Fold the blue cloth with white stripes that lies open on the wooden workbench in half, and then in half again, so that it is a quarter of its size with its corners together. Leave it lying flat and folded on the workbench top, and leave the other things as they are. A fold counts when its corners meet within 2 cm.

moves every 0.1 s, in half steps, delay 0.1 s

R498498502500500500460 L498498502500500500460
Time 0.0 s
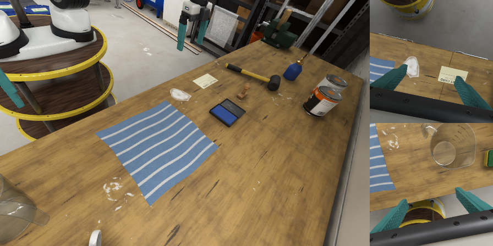C548 R414574302500600500431500427110e356478362 L517579422500600500569500573110e440481455

R505502503500502500460 L499500494500504500460
R518506504500508500460 L500506482500508500460
R534514505500516500500 L502512464500514500460
R549522509500522500500 L504518444500522500468
R563528512500528500460 L505522429500530500500
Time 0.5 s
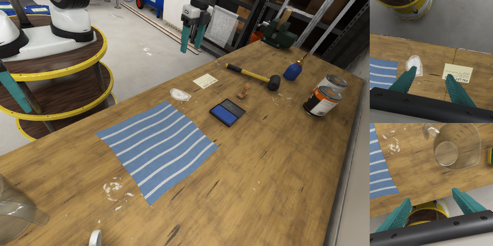C548 R420576303499600500425500434085e359479361 L518581416500600500574500567059e442482453

R571532511498534500500 L504526425500534500500
R571532511498536498500 L504526425498534500500
R567532512500536498500 L506526426498536498500
R563532512500536500500 L505526429500536498500
R561532511500534500500 L504526433500536500500
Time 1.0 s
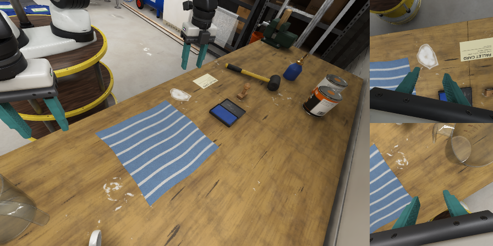C548 R439585306500600500408500461055e373487359 L520588396500600500592500539055e450490444

R559530511498534498500 L503526437498536500500
R553530509498536498500 L504526442498534498500
R551530511500536500500 L502524443500534500500
R547530508500536500500 L504526446500536500500
R545530508500534498500 L505526450498536500500
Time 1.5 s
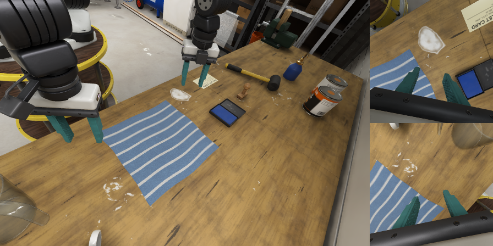C548 R455594308499600500400499494055e387496359 L522596379499600500600501506055e456500434

R541528507498534498500 L501524455498534498500
R538528506498536500500 L501524459500534498500
R535528508500536500500 L500524461500536500500
R532528505500534500500 L501526465500536500500
R527526506500534498500 L501524467498536500500
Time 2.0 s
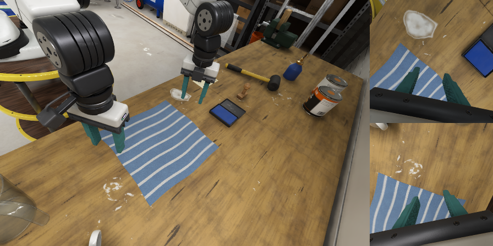C548 R466603310500600500404499528055e398505360 L523603367500600500596500472055e461510427

R523526505500536498500 L500524471498536500500
R522526505498536500500 L501524478500534498500
R518526504498534500500 L500524480500534498500
R516524503500534500500 L500522482500536500500
R512522503500534500500 L499522485500534500500
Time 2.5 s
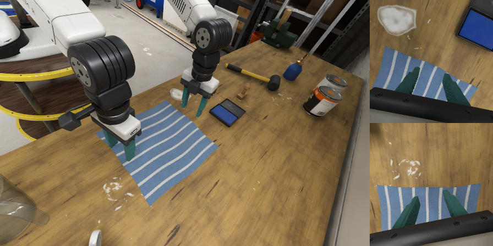C548 R473610311500600500419500558055e405513362 L524610360500600500581500442055e464518422

R507522504500530498500 L498520491500528500500
R504520501500520498500 L497518495498520500500
R500522500 L499520496
R500516500500502500500 L498518498
R498506502
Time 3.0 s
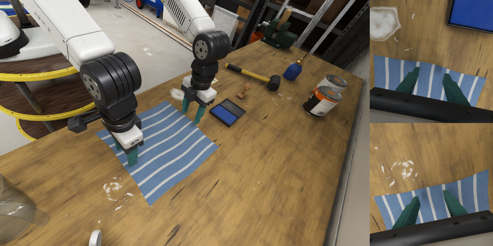C548 R475616311500600500431500572055e408518362 L524616357500600500569500428055e466523420

hold
hold
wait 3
R496498501 L496496501
hold
hold
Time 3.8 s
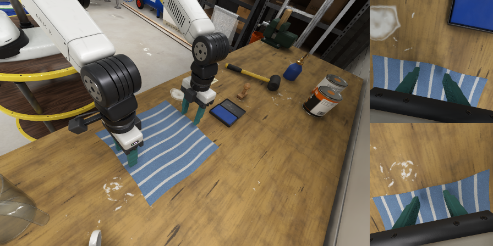C548 R475617311500600500431500572055e408518362 L524617357500600500569500428055e466523420

L496498501
hold
R496500501 L498500502
R496508501 L498508500
R496516501 L496518499500502500500
R496528501 L496528499
R496532501500502500500 L498530500
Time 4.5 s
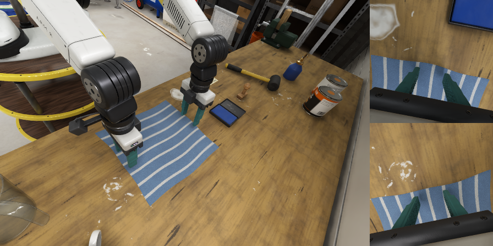C548 R475619311500600500431500572055e409519362 L523619357500600500569500427055e466524420

R496526499 L498526502
R496516499 L498516502
L498506502
hold
hold
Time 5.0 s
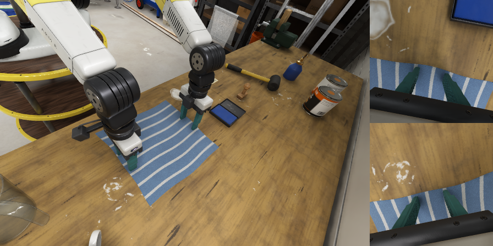C548 R475624311500600500432500573055e410521361 L523624357500600500569500427055e467527419

R496506501500500500490 L498504502500500500490
R498504500500500500490 L500502500500500500490
R498504498500500500490 L500502500500500498490
L500502500500500498490
R498504500500500500490 L498502500500500500490
R498504500500500500490 L498502498500500500490
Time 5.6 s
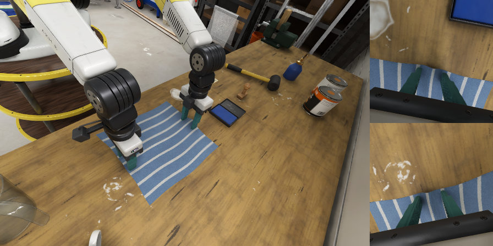C548 R475624311500600500432500573046e410521361 L524624356500600500569500427045e467527418

R498504498500500500490 L500502498500500500490
R498504498500500500490 L500502500500500500490
R498504498498500500490 L500502500500500500490
R498504500498500500490 L498502500500500500490
R498504500500500500490 L498502500500500500490
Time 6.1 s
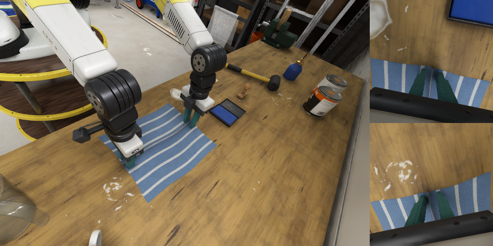C548 R476624310500600500432500573026e410522360 L525624356500600500569500427025e467529418

R500504498500500500491 L498502500500500500492
R500504498500500500492 L500502498500500500492
R498502500500500500495
R498502500 L498500500500500500495
R498500500 L498498500
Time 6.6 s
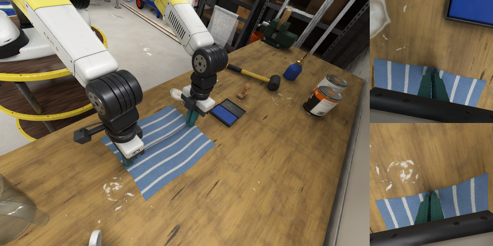C548 R476624310500600500432500573003e410523360 L525624355500600500569500427005e467530417

R500498498 L500498498
L500496498
R498498500
hold
hold
R498488502 L498488502
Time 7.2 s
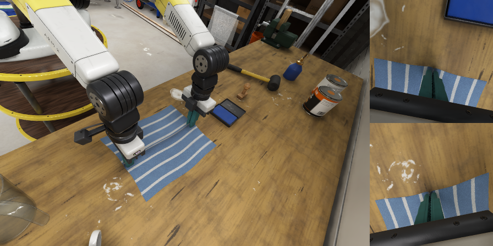C548 R477623309500600500432500573003e410524360 L526623355500600500569500427003e467530417

R498478502 L498478502
R500464502498498500500 L497464503
R504452501498496500500 L498452508498498498500
R515440499498488498500 L494440519498488498500
R525434497498480498500 L492432529497480497500
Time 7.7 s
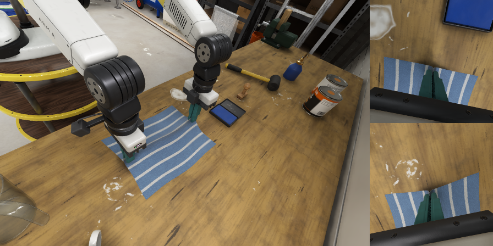C548 R478615309501600499430501571003e409521361 L526615356501600499570499428003e466526418

R533434497497474497500 L488434536497474495500
R541440499495470495500 L487440542497470495500
R547446502495470493500 L489444543497468495500
R548450504497470493500 L489448543497470495500
R543458507497474493500 L492456537497476493500
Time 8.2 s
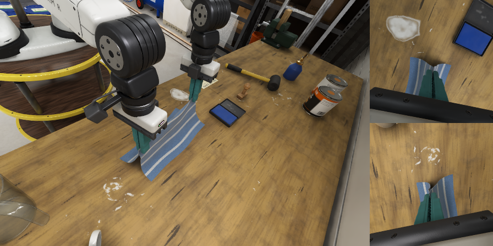C548 R489598309505600497414506551003e411525360 L523598366506600497586493449003e460507428

R536466512495480493500 L497464532497480493500
R526472514497486493500e521586490 L500468529497482495500
R510484510499492496500e515580487 L500478518
Re506540493 L498490508500496498500
R493500503
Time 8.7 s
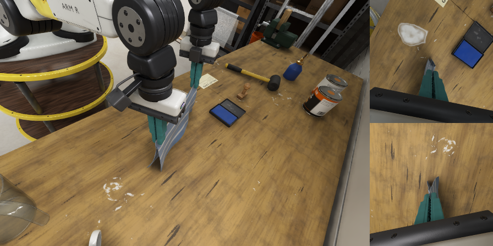C548 R498591311511599495408511538003e416543358 L523591373511599495592489463003e454497435

hold
hold
hold
hold
hold
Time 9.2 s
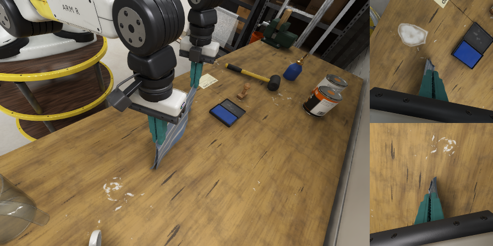C548 R498591311511599496408511538003e416544358 L523591373511599496592488463003e454497435

hold
hold
hold
hold
hold
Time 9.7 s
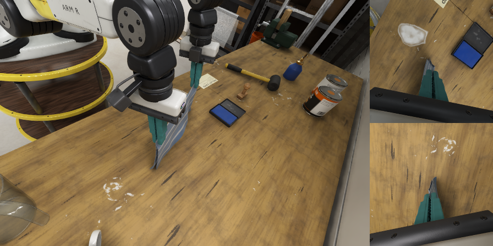C548 R498591311511599496408511538003e416544358 L523591373511599496592488463003e454497435

hold
hold
hold
hold
hold
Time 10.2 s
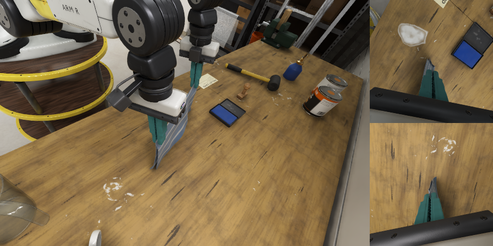C548 R498591311511599496408511538003e416544358 L523591373511599496592488463003e454497435

R490498500e488442508 L490502500
R477500501498498498500 L482504500
R462502504499496496500 L467506501498500498500
R455510499499496496500 L455512501497496495500
R454522494499492496500 L441522498499492496500
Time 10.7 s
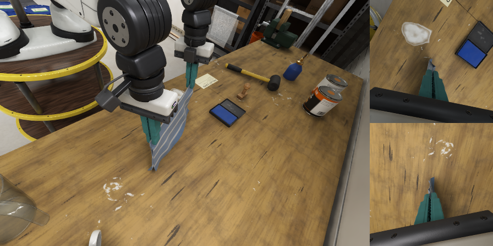C548 R493592311512599496408513536003e411523361 L518592373512599495592487464003e452495436

R453530492497490495500 L431528497499490496500
R455536490497488495500 L426534500499486494500
R459538491497484493500 L426538502497484493500
R463542490499482494500 L426542500497484495500
R465544490499484494500 L427544499499484496500
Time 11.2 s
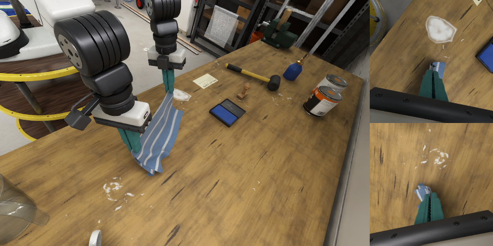C548 R482602308518598495405519525003e401509360 L500602373518598495595481475003e443487435

R463546492499486496500 L429546499499484496500
R460546495497488493500 L430546501499486494500
R453546498497490493500 L432546502499490494500
R447542499499494494500 L434544502499494494500
R449534501499498494500 L442534502499498494500
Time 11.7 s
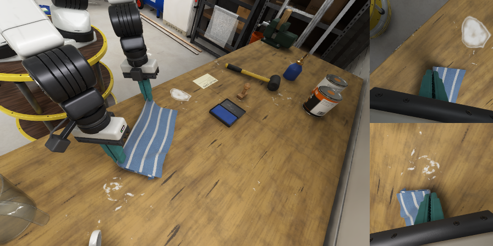C548 R471615306524597496404524513003e394505355 L481615372524597496596476487003e433484427

R452524504 L450524504
R464514505501500496500 L464516505501500496500
R477508503 L477510503
R487504501 L487502501
L495498503
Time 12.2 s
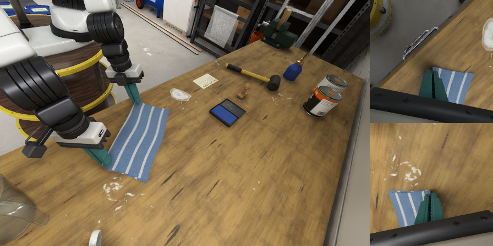C548 R461620307527596497405528513003e387501352 L471620373527596497595473487003e426483420

hold
L500500502498500500500
R498498502
L500498502
hold
hold
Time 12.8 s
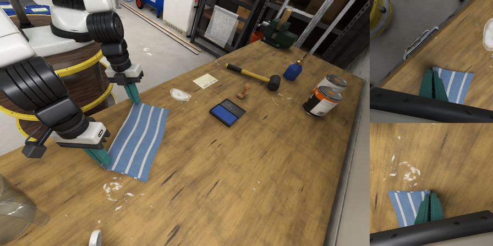C548 R461620307527596497405527513003e386501352 L471620373527596496595473487003e425483420

R500498502
L500500502
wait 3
R500498502498500500519 L500498502500500500519
L498496502
R498496502
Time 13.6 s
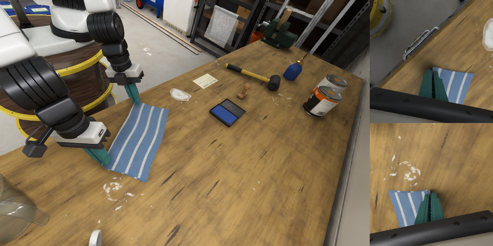C548 R462620307527596496405528513003e387501352 L471620373527596496595473487003e426483420

hold
R498496502 L498498502
R495496503 L495496503
R489492504 L489492504
R483488504500498500500 L483488504
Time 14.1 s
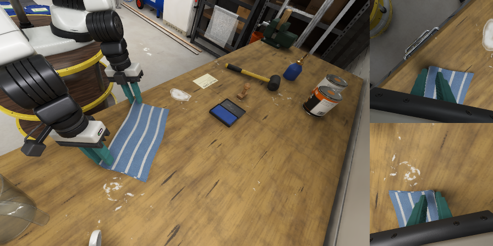C548 R461620307527596496405527513022e386500352 L470620373527596496595473487022e425483421

R481480504498490500500 L481482504504508501500
R478476506496480501500 L482476500505520503500
R479470510491468504500 L487470495509532508500
R483466513489458506540 L493468492512542513540
R489464520488452508540 L505464487513548515540
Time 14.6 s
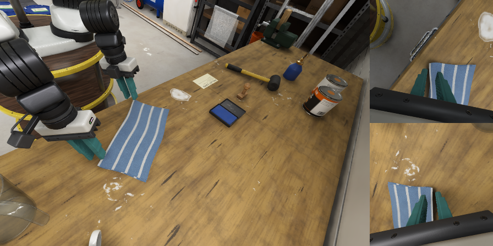C548 R456614309526596497404526493022e381496353 L466614373523597497592478469022e425480426

R493464525488450508540 L515464479511552517540
R499464533488450508540 L526466467508554518540
R500468537490450508540 L536468459508554518540
R504472546490448508540 L544474450506552518523
R506478550490448506535 L551480443502552517500
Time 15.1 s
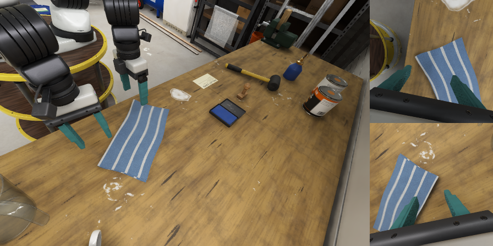C548 R455605316521598497417516447062e377491356 L473604364505600499568496427095e439485432

R508486557490448506500 L554488438501554516500
R510494557492450507500 L553496436501554516500
R516504559492450507500 L551504433499554516500
R518514557492448507500 L547512434497552516500
R520524551493448505500 L537524444494550511500
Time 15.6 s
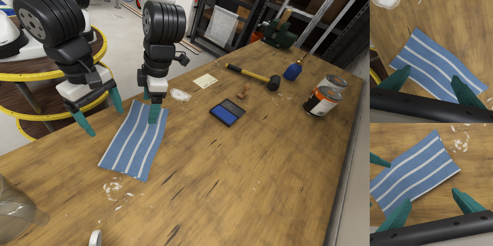C548 R459603332516599498452506412095e377488361 L488603346488599502524505403095e455506422

R522530542493452503500 L522532454493548505500
R522534529494462501500 L507534467492540498500
R521534519496472501500 L494534480494528499500
R517528508498486500500 L490526492496514499500
R514518503 L488520497
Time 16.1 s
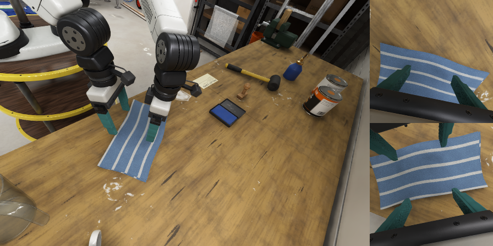C548 R465612340514599498487500401095e384493360 L491612337485599502488500401095e460524411

R506508501
hold
L498498502
L498500502
R498500502
hold
R500504500 L496504501500502500500
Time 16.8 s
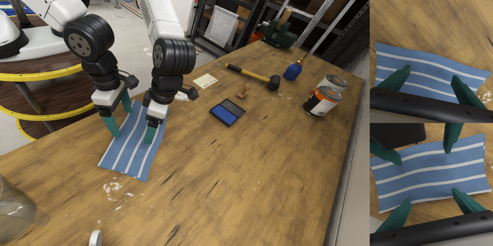C548 R466614340515599498487500401095e386495359 L491614336485599501487499401095e461524411

R504514501500504500500 L492514500500506500500
R506526501500506500500 L492526500500506500500
R504538501500506500500 L494536501500506500500
R502536498 L496536501
R500528500500502500500 L496528501
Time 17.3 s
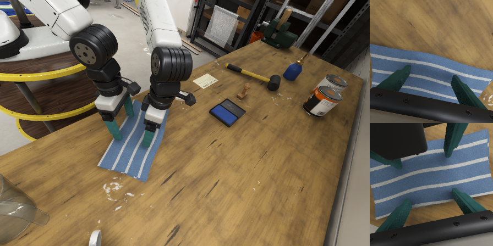C548 R467620340515599498484500401095e390498359 L489620336485599502483500401095e461526411

R498516500 L498516502
R498508502
R498508502500500500490 L498508502500500500490
R496508499500500500490 L498508502500500500490
R497508497500500500490 L496506499500500500490
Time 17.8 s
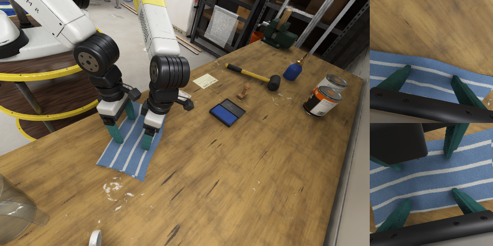C548 R468623340515599498483500402095e391500359 L489623336486599502483500401095e461528410

hold
R496508499500500500490 L496506499500500500490
R497508497500500500490 L496506499500500500490
R495508497500500500490 L497506497500500502490
R495508497500500500490 L498506500500500502490
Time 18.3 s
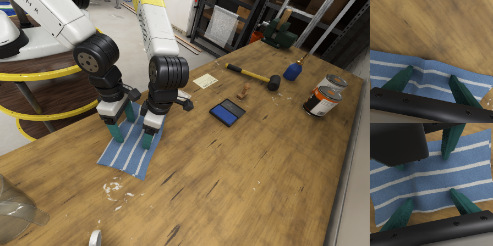C548 R468623339515599498483500402082e391500358 L489623335486599502483500401076e461528409

R494508499500500500490 L496506499500500500490
R495508497500500500490 L496506499500500500490
R495508497500500500490 L496506499500500500490
R495508497 L496506499500500500490
R494508499500500502490 L496506499500500500490
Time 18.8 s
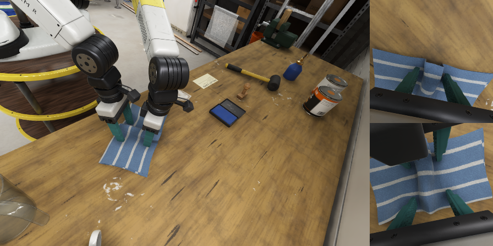C548 R468623338515599498482500402066e391500358 L489623334486599502483500401056e461529408

R495508497500500502490 L496506499500500502490
R494506499500500500490 L496506499500500502490
R495506497500500500490 L496506499500500500490
R496508499500500500490 L496506499500500500490
R496508499500500500490 L496506499500500500490
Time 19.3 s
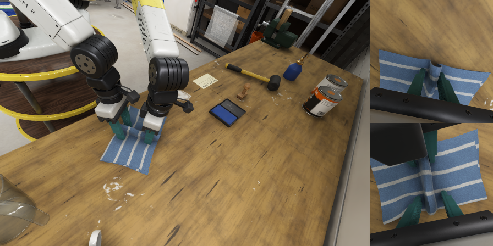C548 R468623337515599498483500402046e391500357 L489623334486599502483500401029e461529408

R496506499500500500490 L496506499500500500490
R494506499500500500490 L496506499500500500490
R494506499500500500490 L496506499500500502491
R494504499500500502490 L498504500500500502495
R496502499500500502491 L498500500500500500495
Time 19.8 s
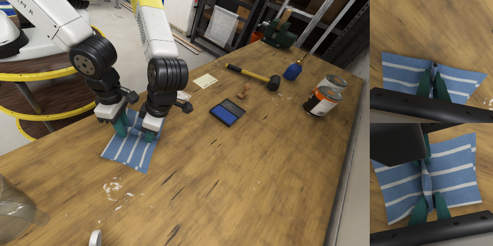C548 R467623336515599497482500402018e391500357 L489623333486599502483500401009e460530407

R496498499500500500491 L497498497
R496498499500500500495
L498498500
R496500501 L500498502500500500490
hold
hold
